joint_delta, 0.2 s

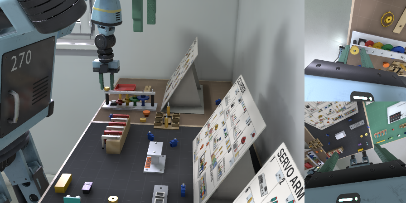R joints 115 14 -69 85 -78 115 -104, 430 -43 479, 0 0 -100, 0 -100 0, 110. L joints -19 126 -63 120 92 7 111, 86 580 96, -1 1 -100, 99 11 -1, 34. Torso joints 503. Base. Camera 650 -871 600, -22 91 -35, 97 24 0

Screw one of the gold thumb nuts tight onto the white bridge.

L500500500499499500501479
